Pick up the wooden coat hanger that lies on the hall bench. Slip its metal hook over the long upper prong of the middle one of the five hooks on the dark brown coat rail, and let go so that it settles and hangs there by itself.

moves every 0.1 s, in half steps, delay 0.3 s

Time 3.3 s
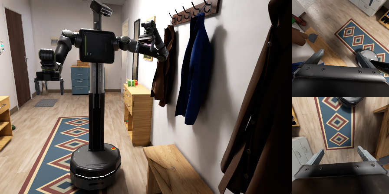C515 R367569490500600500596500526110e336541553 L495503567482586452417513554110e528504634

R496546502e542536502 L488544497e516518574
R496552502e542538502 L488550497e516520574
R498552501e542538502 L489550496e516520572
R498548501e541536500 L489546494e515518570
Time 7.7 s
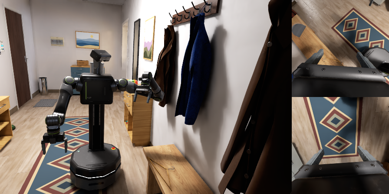C515 R368661490500600500596500526110e338633553 L495595567482586451417513554110e529595637

L491502495
L495510493503498501500
L502528488503494501500
L512552482503490503500
L522578475505484502500
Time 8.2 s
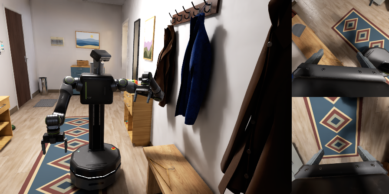C515 R367661490500600500596500526110e337633553 L495595567482586451416513553110e529595637

L530594474505478502500
L530600474506476504500
L531598476505476502460
L531598476505478502460
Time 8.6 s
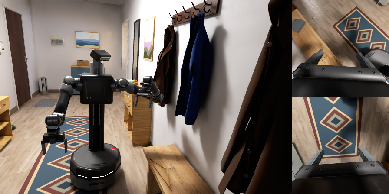C515 R367661490500600500596500526110e337633553 L500608563486587452411510545110e526606639

L531598476505478502460
L531600476505476502460
L531600476505476502460
L531600476505476502464
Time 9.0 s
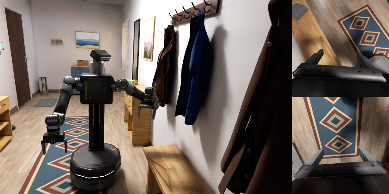C515 R367661490500600500596500526110e337633553 L509629558492588454404506529098e520622641

L531598476503476503500
L529598477503476501500
L529598477504476500500
L529600477505476502500
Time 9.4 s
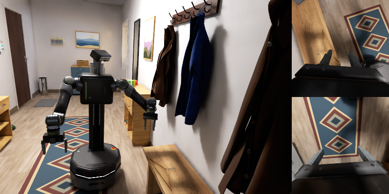C515 R367661490500600500596500526110e337633553 L516651552498590456401503511041e511635640

L529598477504476500500
L528598479504476500500
L528596479504476500500
L527596477504476500500
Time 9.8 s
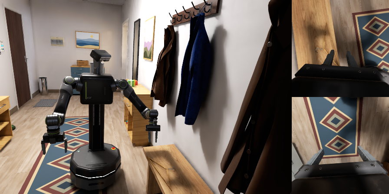C515 R367661490500600500596500526110e337633553 L524673547504592460400501493040e502644636

L525596478503476501500
L524592479503476501500
L521580482504478498500
L514556487502484499500
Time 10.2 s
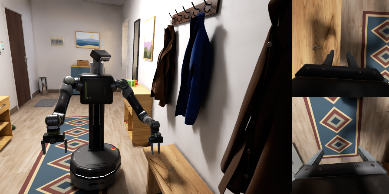C515 R367661490500600500596500526110e337633553 L530693543509593465403501477040e496646631

L506532493500490500500
R498502501 L498510496499496498500
L495500498
hold
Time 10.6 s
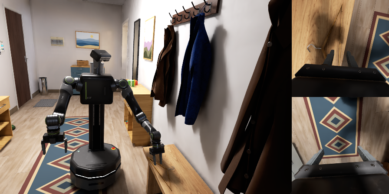C515 R367661490500600500596500526110e337633553 L536712540514594469408501461040e492645620

hold
hold
hold
L496496502
hold
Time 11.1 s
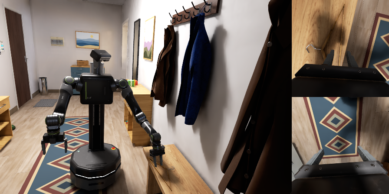C515 R367661490500600500596500526110e338633553 L536713539515594469408502460040e491645620

hold
hold
L496516502500500500494
L496536502
L494548502
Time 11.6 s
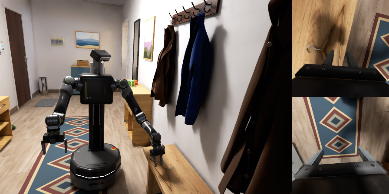C515 R367661490500600500596500526110e338633553 L536712539515594469408502460040e492645619

L493546503
L492532506
L490516507
L491502508500502500500
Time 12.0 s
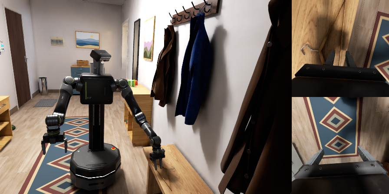C515 R367661490500600500596500526110e338633553 L537723538515594469408501460034e490643614

hold
L491492508
L491494508500500500466
hold
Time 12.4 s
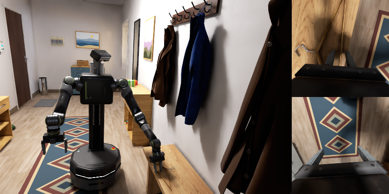C515 R367661490500600500596500526110e338633553 L537726538515594469408501461034e489642611

L490492507
hold
hold
hold
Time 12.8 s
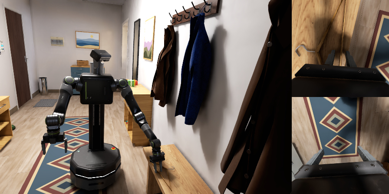C515 R367662490500600500596500526110e338633553 L537726538515594469408502460034e489642611

hold
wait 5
L489492509
hold
L489492509
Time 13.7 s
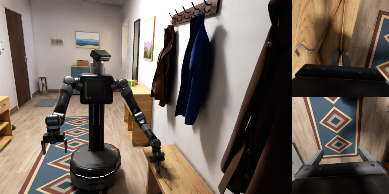C515 R367661490500600500596500526110e338633553 L537726538515594469408502461011e489642611

hold
hold
L486484504496502502500
L481472502494504507500
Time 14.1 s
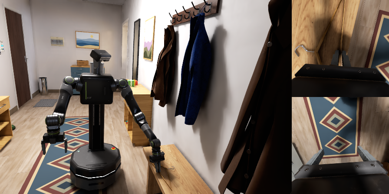C515 R367661490500600500596500526110e338633553 L537726539515594469408501460011e489643612

L470452500488506514500
L455430497483508521500
L447420499480512524500
L445414498477514527500
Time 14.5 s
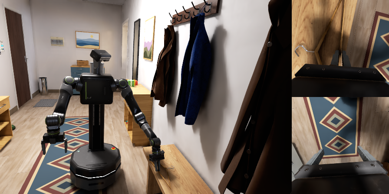C515 R367662490500600500596500526110e338633553 L534720538509593464407495462011e490645618

L443414498477516527500
L443414498477516527500
L443416498477516527500
L444416500479516527500
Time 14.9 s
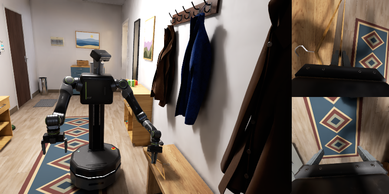C515 R367661490500600500596500526110e337633553 L523702538488585449408472474011e495648631

L446416501480516528500
L448418505478516529500
L450418506478516529500
L452418505478516529500
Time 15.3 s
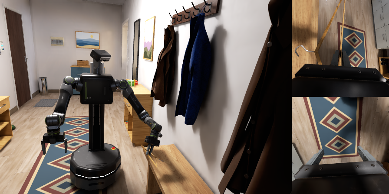C515 R367661490500600500596500526110e338633553 L511684538466572439413451490011e500646639

L454418509480514530500
L456420510480512530500
L459420511480514528500
L462420512480514528500
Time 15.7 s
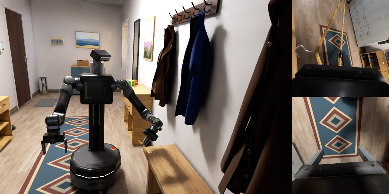C515 R367662490500600500596500526110e338633553 L502666539445551434426433509011e504643643

L463418516480512530500
L466418517480512530500
L469418518480512530500
L471416519480512528500
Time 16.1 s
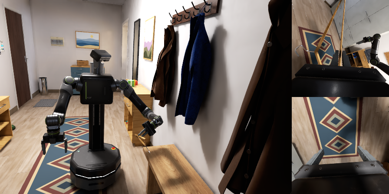C515 R367662490500600500596500526110e338633553 L494648542430527434445421526011e507641647

L474416520480512528500
L477418523478512529500
L480418524479512531500
L482416525480512530500
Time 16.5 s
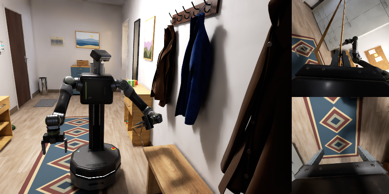C515 R367661490500600500596500526110e337633553 L488630546421500438466416543011e508639649

L485416526480512528500
L488420527480512528500
L490434522482510523500
L494452516487506516500
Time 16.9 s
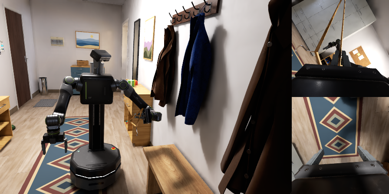C515 R367661490500600500596500526110e337633553 L486611551419473448489419558011e509639649

L495476509495504509500
L494494502
hold
hold
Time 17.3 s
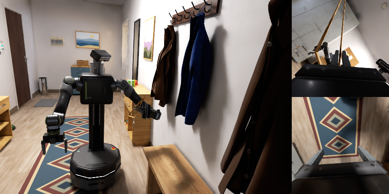C515 R367661490500600500596500526110e337633553 L485600555421458455502425566011e509638649

hold
hold
L493502499
hold
L493502499
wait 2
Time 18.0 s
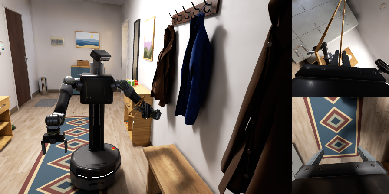C515 R367661490500600500596500526110e338633553 L485600555421458455503425566011e509639648

E501499
E506484
E518457
E532423
E544395
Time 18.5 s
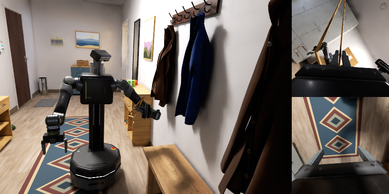C515 R367661490500600500596500526110e338633553 L485601555421458455503425566011e509639648

E550380
E549381
E541400
E527434
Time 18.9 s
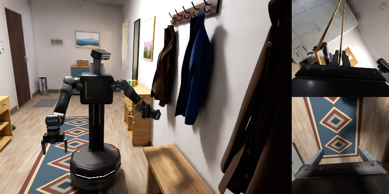C515 R367661490500600500596500526110e338633553 L485601555421458455503425566011e509639648

hold
hold
hold
hold
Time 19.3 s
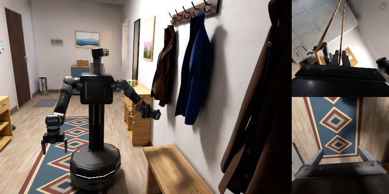C515 R367661490500600500596500526110e338633553 L485601555421458455503425566011e509639648

hold
hold
L499484506495504506500
L503464514491508515500
L508442521490510523500
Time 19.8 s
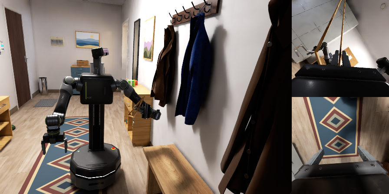C515 R367661490500600500596500526110e338633553 L485601555421458455503425566011e509639648

L511426529486514529500
L513416531485516531500
L515414531487516531500
L515414531487514531500
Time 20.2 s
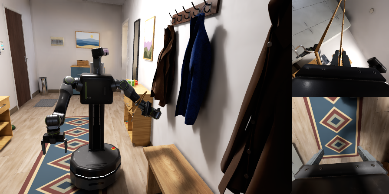C515 R367662490500600500596500526110e338633553 L487591558425445463516430570011e510638647

L515416533485514533500
L517416533485516533500
L517418531487516533500
L517420531487516533500
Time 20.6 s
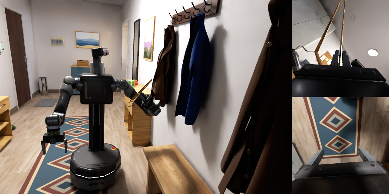C515 R367661490500600500596500526110e337633553 L492570566440423480542448574011e512635645

L517420531485516533500
L519422531485514531500
L519424531485514531500
L521426530485516531500
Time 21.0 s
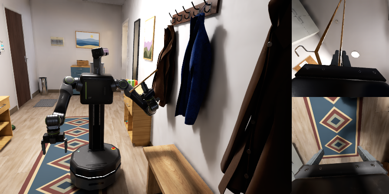C515 R367661490500600500596500526110e337633553 L497551574459409495562469572011e513633640

L521428528485516531500
L521428528485516531500
L521428528483516532500
L521428528483516532500
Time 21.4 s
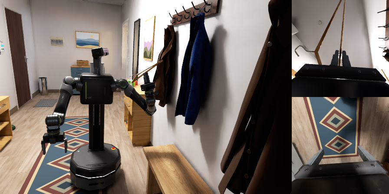C515 R367661490500600500596500526110e338633553 L502535580482402510574493567011e513629633

L519430529485518531500
L519430529484518529500
L521428528482518530500
L521428528482518530500
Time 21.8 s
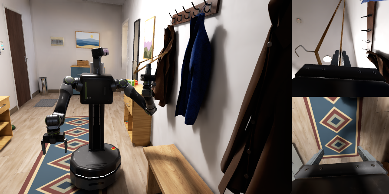C515 R367662490500600500596500526110e338633553 L508519587507403523580519556011e513623621

L521428528484518529500
L521428528486520529500
L522428528487520531500
L522428526487520531500
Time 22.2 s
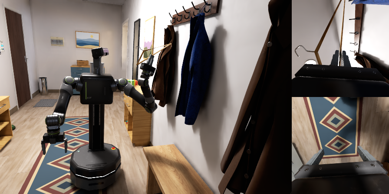C515 R367662490500600500596500526110e338633553 L514503594532411532580544541011e512611607

L522430524487520531500
L522430524489520531500
L522432524491520531500
L524434526491520531500
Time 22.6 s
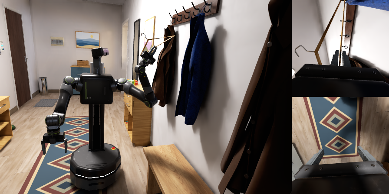C515 R367662490500600500596501526110e338633553 L520487601557425534572565524011e509592594

L524436524493520531500
L524440524493520531500
L526444524493520531500
L528446524491520531500
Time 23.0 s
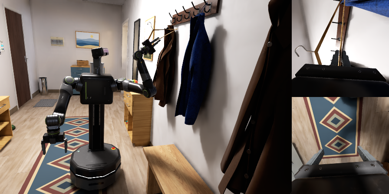C515 R367662490500600500596500526110e338633553 L526472606577443529557582509011e504568588

L528448526491518531500
L530450524491518533500
L532452523491518533500
L536454525491516533500
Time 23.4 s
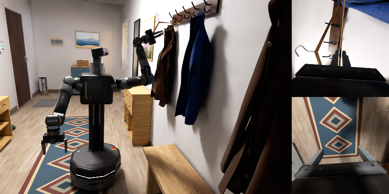C515 R367662490500600500596500526110e338633553 L533460612592465519536593496011e497545589

L540456527491514533500
L540460525493512531500
L540464521492510529500
L540468519494508525500
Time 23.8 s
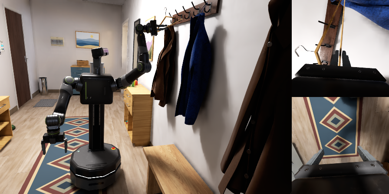C515 R367662490500600500596500526110e338633553 L541449618599491508510599487011e489523598

L536474517496508520500
L529480512497506514500
L521488506499504508500
L510494503
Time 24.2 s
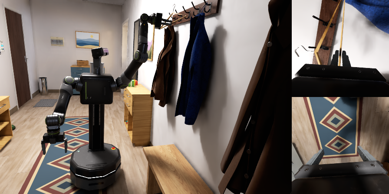C515 R367662490500600500596500526110e338633553 L550442622599512501489598483011e482506612

L500498500500500500500
hold
hold
L494500504
